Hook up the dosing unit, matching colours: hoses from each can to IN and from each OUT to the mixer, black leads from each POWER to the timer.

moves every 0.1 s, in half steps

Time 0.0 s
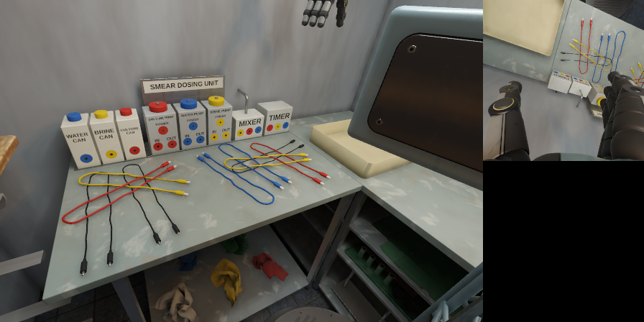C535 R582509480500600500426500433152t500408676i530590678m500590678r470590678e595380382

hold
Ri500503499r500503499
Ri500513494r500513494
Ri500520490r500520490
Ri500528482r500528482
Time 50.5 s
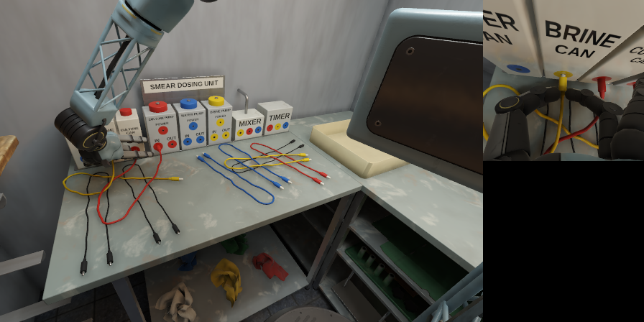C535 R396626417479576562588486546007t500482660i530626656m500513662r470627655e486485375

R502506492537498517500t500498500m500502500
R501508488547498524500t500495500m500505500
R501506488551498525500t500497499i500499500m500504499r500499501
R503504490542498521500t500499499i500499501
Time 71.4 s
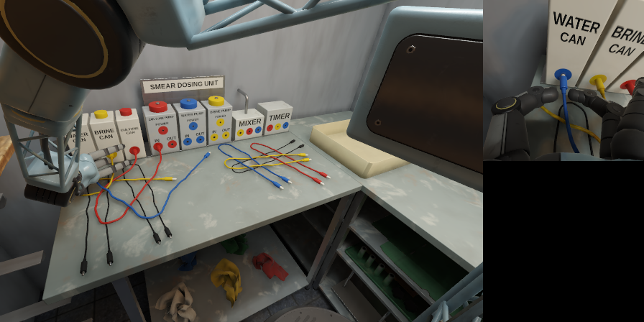C535 R378626406466539585589486543015t500479658i530625656m500518660r470625656e467508314

R502500499505500504500t500501500m500499500
hold
hold
R500500500
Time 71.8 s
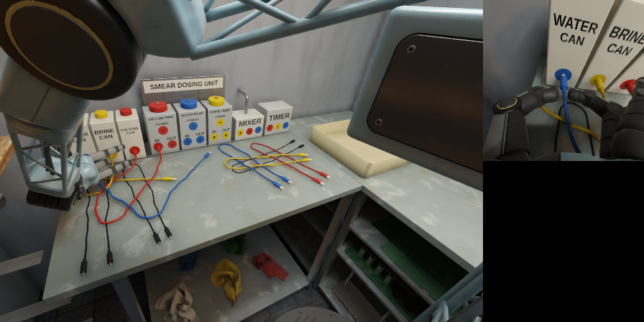C535 R379626406465537586589486542013t500480658i530625656m500517660r470625657e467510313

Rt500503500m500496500
Rt500505500m500495500
Rm500495500
Rt500505500m500494500
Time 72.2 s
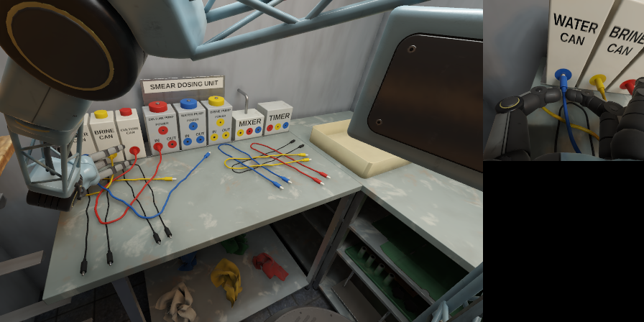C535 R379626406465537586590486542005t500484658i530625656m500513661r470625657e467510313

Rt500504500m500494500
Rt500504499m500494499
R498498506t500505499m500499499
R496498515t500504497i500499501m500493496r500499501
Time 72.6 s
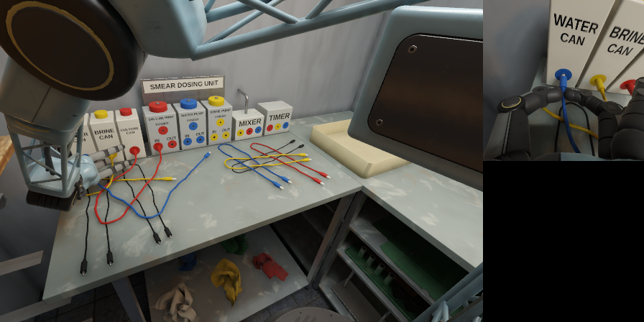C535 R379626406465537586589486542001t500486659i530625656m500511661r470625657e467510313

R494496521i500496503r500497503
R492494527i500495504m500491496r500495504
R490496526i500494505r500494505
R488496528t500505498i500496504m500490496
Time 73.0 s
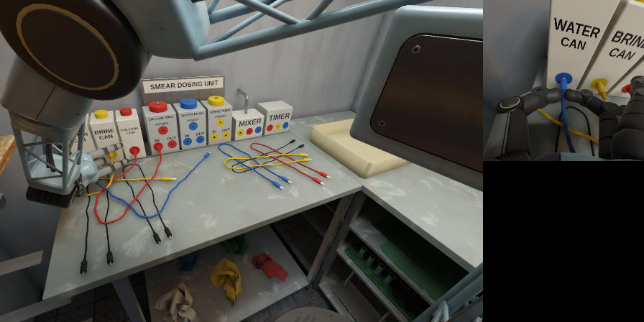C535 R377626407465537586589486543003t500486657i530620661m500512659r470620661e468511315

R492498527t500506498i500496503m500489496r500496503
R494498527
R498500522t500507498i500499501m500487496r500497503
R502500515i500498501r500497502
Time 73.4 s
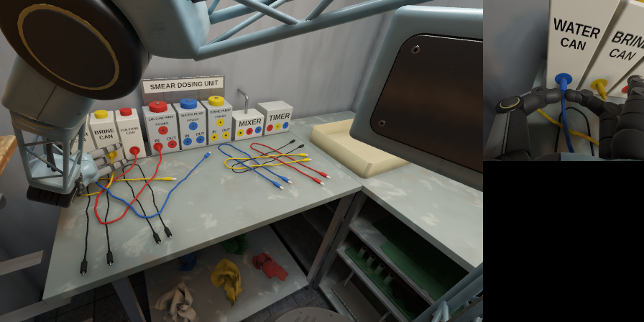C535 R377626408465537586589486543003t500486657i530617663m500512659r470617663e468511315

R501500511i500497502m500486495r500497502
Rt500508497i500498501m500486494r500499500
R500502508t500509496i500499501m500485493r500499501
hold
R499502510t500510496i500498502m500484492r500497502
